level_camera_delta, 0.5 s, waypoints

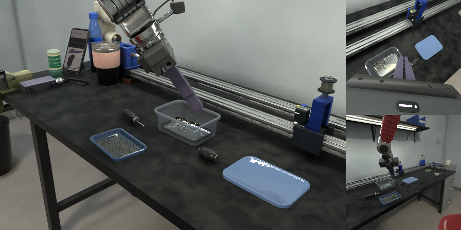R 55 311 723, 57 82 2, 6 -2 -100, 4. Camera 416, 1 42 91, 100 -1 0

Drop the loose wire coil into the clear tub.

R484511562502518490501
